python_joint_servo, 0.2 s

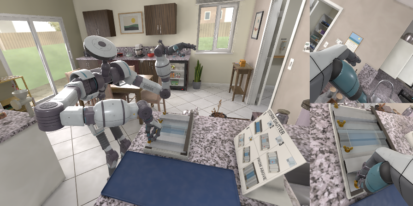R joints 118 52 -100 107 97 -64 -9, 653 -172 88, -17 -24 -95, 42 86 -29, 0, tips 21 54 152, 33 62 154, 9 64 154. L joints 72 33 8 135 17 -95 83, 654 373 563, 90 -35 -24, -42 -85 -33, 119, tips 21 14 152, 30 -130 154, 6 -130 154. Torso joints 481. Base. Camera 1141 -798 731, -52 74 -44, 83 56 -5
right.servo_j([2.051, 0.907, -1.747, 1.874, 1.688, -1.112, -0.166])
right.gripper.move(0.000)
right.move_thumb(0.021, 0.054, 0.152)
right.move_index(0.033, 0.062, 0.154)
right.move_middle(0.009, 0.064, 0.154)
left.servo_j([1.255, 0.578, 0.142, 2.351, 0.302, -1.660, 1.445])
left.gripper.move(0.119)
left.move_thumb(0.021, 0.014, 0.152)
left.move_index(0.030, -0.130, 0.154)
left.move_middle(0.006, -0.130, 0.154)
torso.move(0.481)
base.move(0.000, 0.000, 0.000)

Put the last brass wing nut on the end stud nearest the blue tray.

right.servo_j([2.038, 0.932, -1.738, 1.895, 1.675, -1.071, -0.173])
right.move_thumb(0.022, 0.057, 0.151)
right.move_index(0.032, 0.058, 0.153)
right.move_middle(0.008, 0.062, 0.153)
left.servo_j([1.256, 0.578, 0.141, 2.351, 0.301, -1.661, 1.445])
